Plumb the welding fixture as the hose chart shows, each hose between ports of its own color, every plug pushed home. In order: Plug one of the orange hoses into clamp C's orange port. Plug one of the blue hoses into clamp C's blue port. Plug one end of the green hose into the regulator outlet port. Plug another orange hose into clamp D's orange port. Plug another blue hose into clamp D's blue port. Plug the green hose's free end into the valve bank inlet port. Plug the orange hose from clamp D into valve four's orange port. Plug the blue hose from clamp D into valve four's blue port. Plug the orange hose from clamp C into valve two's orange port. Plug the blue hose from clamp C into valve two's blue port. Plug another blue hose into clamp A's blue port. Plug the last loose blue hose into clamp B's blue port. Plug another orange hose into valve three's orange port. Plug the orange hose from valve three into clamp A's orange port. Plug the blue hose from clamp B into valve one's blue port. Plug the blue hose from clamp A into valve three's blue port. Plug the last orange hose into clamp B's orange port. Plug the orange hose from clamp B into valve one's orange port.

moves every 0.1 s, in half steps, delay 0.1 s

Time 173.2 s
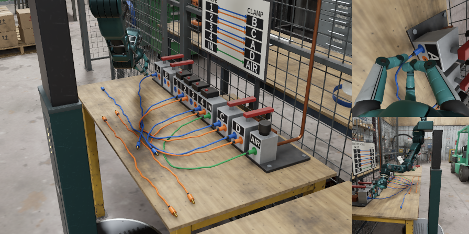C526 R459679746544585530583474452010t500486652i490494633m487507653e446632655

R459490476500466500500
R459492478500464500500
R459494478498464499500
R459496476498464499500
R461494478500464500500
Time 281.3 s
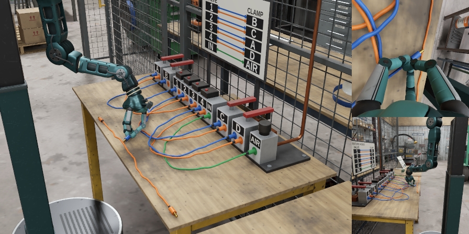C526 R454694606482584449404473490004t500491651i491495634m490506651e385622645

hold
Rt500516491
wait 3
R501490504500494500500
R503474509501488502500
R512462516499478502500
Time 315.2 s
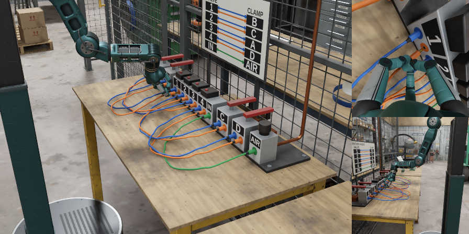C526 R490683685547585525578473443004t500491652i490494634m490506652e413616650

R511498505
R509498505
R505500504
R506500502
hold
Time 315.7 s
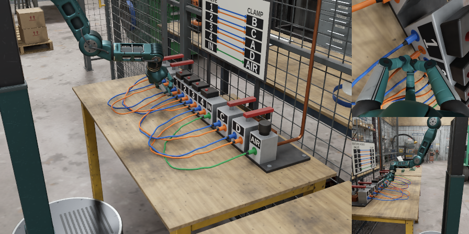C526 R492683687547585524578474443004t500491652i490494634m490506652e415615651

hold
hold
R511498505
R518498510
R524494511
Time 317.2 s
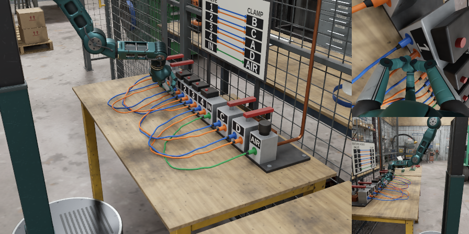C526 R495683688547585524578473443002t500493651i490494633m491505651e419613652

hold
hold
Rt500493500m494503500
Rt500490500m492505500
R494500498t500487500m491505499
Rt500496501m495503501
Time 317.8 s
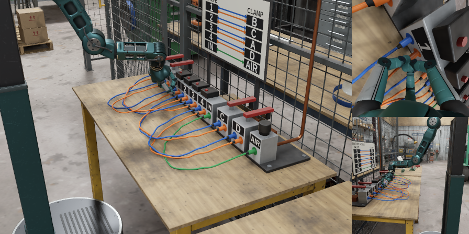C526 R495683688547585525578473443007t500489650i490494633m489506650e418614652

Rt500502501m501499501
Rm504498502
Rt500502501
hold
hold
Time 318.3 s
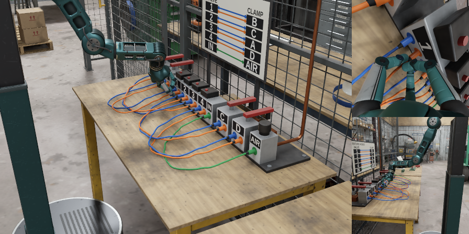C526 R494683688547585524578473443011t500486652i490494634m487508652e418614652

hold
R489484495t500497500i524514518m497502500
R474464488500502500500t500491500i530517519m492504500
R460446482500508500500t500486500i531518515m488507500
R449434476501512498500t500483500i523513505m485509500
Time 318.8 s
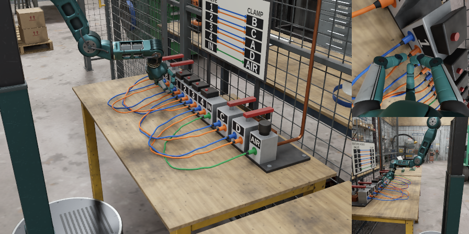C526 R491678686547585524577473442018t500480652i512507650m483510652e414616651

R440424472501516498500t500482500i519511501m484509500
R438422471501518498500t500482500i517510500m484509500
R445432473500518500500t500487500i513507500m488507500
R456444479500514500500
R469458487500510500500
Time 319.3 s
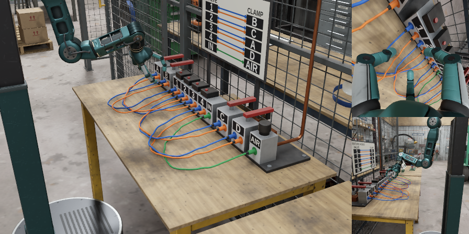C526 R476658679551584517567473431072t500455652i538522653m462522652e396621647

R478472491500506500500
R489486495
hold
hold
hold
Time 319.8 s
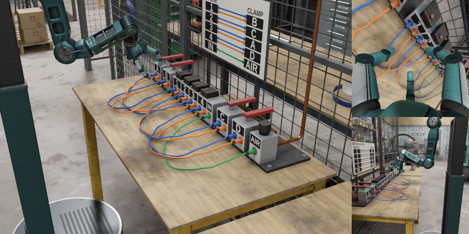C526 R472653677552584515565473429075t500454652i540523652m460523652e391621647

hold
hold
hold
hold
hold
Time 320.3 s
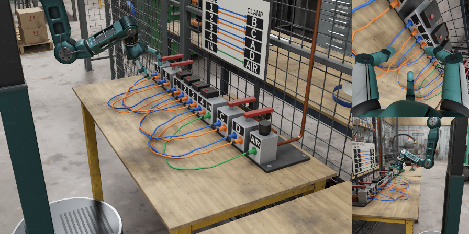C526 R472653677552584515565473429075t500454652i540523652m460523652e391621647

done
